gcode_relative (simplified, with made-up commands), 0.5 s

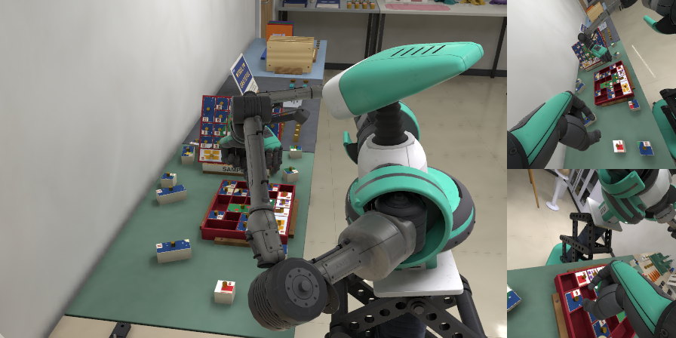R 362 -358 111, -1 0 -100, -67 74 0, 9, tips 15 30 124, 15 64 126, 7 43 74, -10 41 65, -22 40 59. L 364 100 321, 0 1 -100, -36 93 1, 10, tips 15 -29 124, 15 -65 126, 6 -44 74, -10 -40 66, -22 -39 60. Base. Camera 214 1015 826, 13 -88 -46, -99 -15 0

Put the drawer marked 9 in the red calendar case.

T1 G91 G1 X0.1 Y0.0 Z6.3 A0.0 B0.0 C0.0 S9.5
T1 M100 (little) 1.0 -1.1 0.9
T2 G91 G1 X0.0 Y0.0 Z0.0 A0.0 B0.0 C0.0 S9.3
M100 (base) -0.6 -1.5 0.1
